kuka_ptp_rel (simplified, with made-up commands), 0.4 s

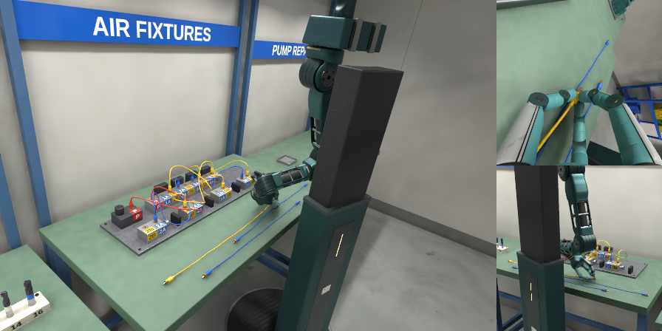R joints -81 -25 104 -43 -94 -157, 200 -17 38, 19 -81 -56, -78 -47 42, 8, tips 0 -14 152, 6 4 149, -13 7 152. Torso joints 792. Base. Camera -656 835 730, 72 -56 -41, -57 -81 12

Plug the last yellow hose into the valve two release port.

PTP_REL {A1 0.01, A2 -0.70, A3 3.76, A4 -0.22, A5 -2.23, A6 -2.14}
GRIP(0.0)
